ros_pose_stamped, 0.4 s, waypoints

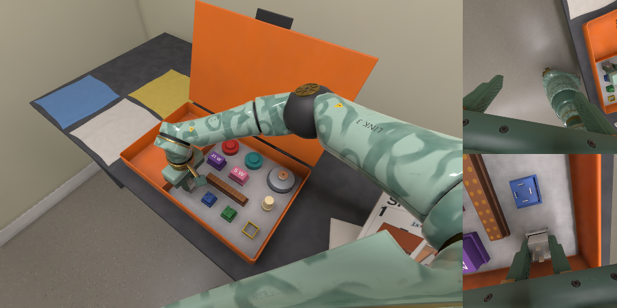R 451 9 35, 0 0 -100, -59 81 0, 27. L 439 364 401, 0 0 -100, 0 -100 0, 110. Base. Head -17 54. Camera 118 -21 619, 56 -17 -81, -29 -96 0
right_pose: {position: {x: 0.4507, y: 0.0087, z: 0.0350}, orientation: {x: -0.309, y: 0.951, z: -0.001, w: 0.001}}
right_gripper: {position: 0.0271}
left_pose: {position: {x: 0.4386, y: 0.3640, z: 0.4008}, orientation: {x: 1.000, y: 0.000, z: 0.000, w: 0.000}}
left_gripper: {position: 0.1100}
base: {forward: 0.0000, left: 0.0000, turn_left: 0.000}
head: {pan: -0.299, tilt: 0.950}

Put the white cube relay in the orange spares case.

right_pose: {position: {x: 0.4502, y: 0.0082, z: 0.0268}, orientation: {x: -0.309, y: 0.951, z: -0.001, w: 0.002}}
right_gripper: {position: 0.0213}
left_pose: {position: {x: 0.4385, y: 0.3640, z: 0.4008}, orientation: {x: 1.000, y: 0.000, z: 0.000, w: 0.000}}
base: {forward: -0.0001, left: 0.0000, turn_left: 0.000}
head: {pan: -0.296, tilt: 0.950}
